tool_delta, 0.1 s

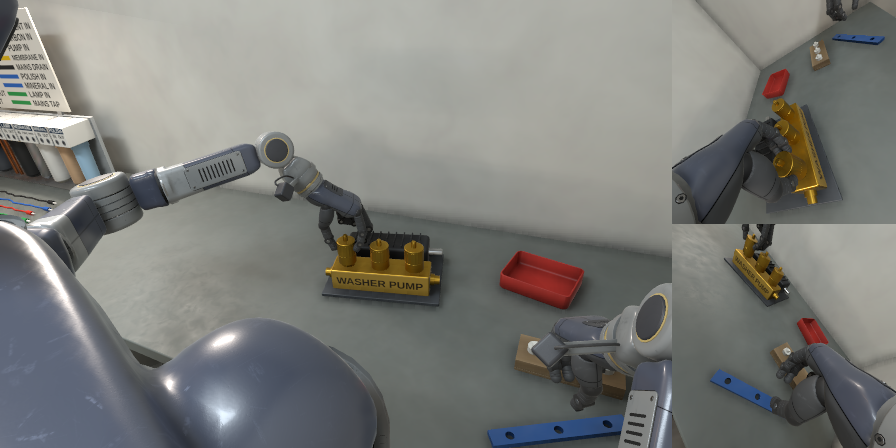R 250 497 373, 0 100 0, 0 0 100, 27, tips 15 25 124, 23 67 126, 6 68 126, -10 41 66, -21 39 59. L -32 484 732, 0 100 0, -100 0 4, 30, tips 15 -23 124, 24 -68 125, 6 -70 125, -9 -40 59, -21 -40 54. Base. Camera 594, -6 51 86, 99 11 0

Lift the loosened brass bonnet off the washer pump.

R499500500500500500501t500500500i500500500m500500500r500500500l500500500 L501499500500500460485t502486497i499506499m500507498r500499498l500500499 B500500500
